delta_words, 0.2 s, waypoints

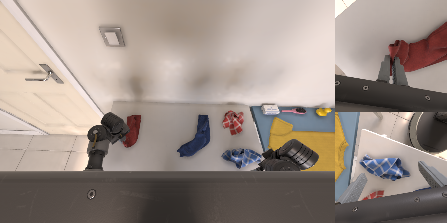R 421 688 119, 0 100 0, -86 0 -51, 110. L -259 805 275, -6 100 -6, 71 8 70, 7. Base. Head 0 60. Camera 1618, 0 87 50, 100 0 0

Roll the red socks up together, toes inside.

L right 2 up 4 away 3 tipnear 5 tipleft 5 close 1 B500500500
